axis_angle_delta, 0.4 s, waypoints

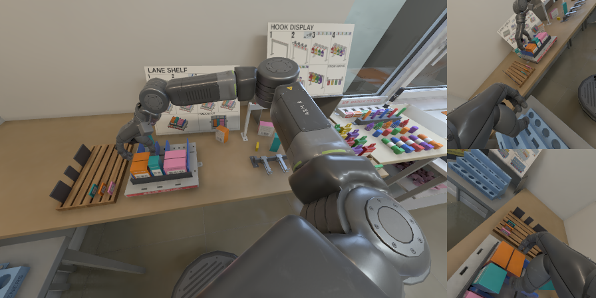R 507 -21 118, -1 0 -100, 43 90 0, 59, tips 15 10 124, 24 83 125, 6 84 126, -10 39 63, -22 39 57. L 305 400 207, 0 -1 -100, -70 71 0, 16, tips 14 -31 124, 24 -62 125, 6 -62 125, -10 -40 66, -22 -39 60. Base. Head -36 45. Camera 86 -46 509, 53 -42 -74, -58 -81 4

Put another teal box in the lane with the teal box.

right position: 6.6 -1.9 3.1; rotation: 0.00 0.00 -1.00 15.8; gripper: 4.7; thumb: 0.0 0.8 0.0; index: 0.0 -0.6 0.0; middle: 0.0 -0.7 0.0; ring: 0.0 0.1 0.3; little: 0.1 0.0 0.2
left position: 0.0 0.0 0.0; rotation: 0.23 0.14 0.96 0.6; gripper: 1.6; thumb: 0.0 0.0 0.0; middle: 0.0 0.0 0.0; ring: 0.0 0.0 -0.1; little: 0.0 0.0 0.0
base: 0.0 -0.1 0.0
